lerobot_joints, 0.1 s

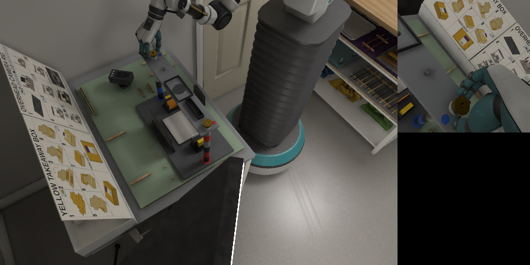R joints 40 15 95 17 -98 -2, 583 -311 1110, 0 -1 -100, 100 7 0, 34, tips 15 22 125, 24 70 125, 7 71 126, -10 41 59, -21 39 54. Torso joints 447. Base. Camera 1110 427 1948, -38 -36 -85, -68 74 -1
{"j1.pos": 40.5, "j2.pos": 14.7, "j3.pos": 94.5, "j4.pos": 16.9, "j5.pos": -97.9, "j6.pos": -2.2, "grip.pos": 35, "thumb_x.pos": 15.1, "thumb_y.pos": 21.8, "thumb_z.pos": 124.8, "index_x.pos": 24.3, "index_y.pos": 70.3, "index_z.pos": 125.3, "middle_x.pos": 6.5, "middle_y.pos": 71.4, "middle_z.pos": 125.7, "ring_x.pos": -9.9, "ring_y.pos": 40.6, "ring_z.pos": 59.4, "little_x.pos": -21.3, "little_y.pos": 39.5, "little_z.pos": 54.5, "t1.pos": 446.5, "forward.pos": 0.0, "left.pos": 0.0, "turn_left.pos": 0.0}

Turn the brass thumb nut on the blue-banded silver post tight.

{"j1.pos": 44.6, "j2.pos": 21.7, "j3.pos": 87.3, "j4.pos": 41.6, "j5.pos": -99.8, "j6.pos": -26.0, "grip.pos": 34, "thumb_x.pos": 15.1, "thumb_y.pos": 22.9, "thumb_z.pos": 123.8, "index_x.pos": 24.3, "index_y.pos": 69.7, "index_z.pos": 125.2, "middle_x.pos": 6.6, "middle_y.pos": 70.8, "middle_z.pos": 125.0, "ring_x.pos": -9.4, "ring_y.pos": 39.9, "ring_z.pos": 64.0, "little_x.pos": -20.8, "little_y.pos": 39.0, "little_z.pos": 57.1, "t1.pos": 446.6, "forward.pos": 0.0, "left.pos": 0.0, "turn_left.pos": 0.0}
